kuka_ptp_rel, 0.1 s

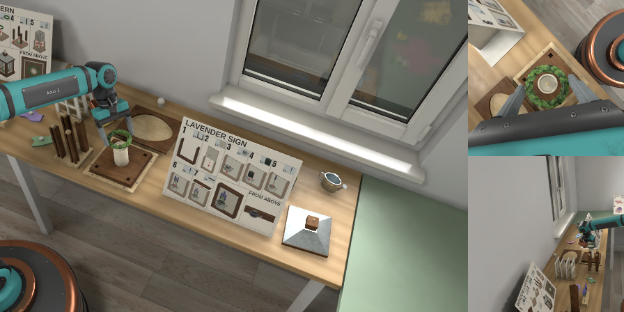R joints 19 -2 108 -23 80 -70, 551 -257 917, -22 -33 -92, -83 56 0, 86. Base. Camera -260 -740 1953, 65 6 -76, 27 -95 15

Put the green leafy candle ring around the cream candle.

PTP_REL {A1 0.05, A2 0.07, A3 0.32, A4 -0.03, A5 -0.37, A6 0.10}
GRIP(76.0)
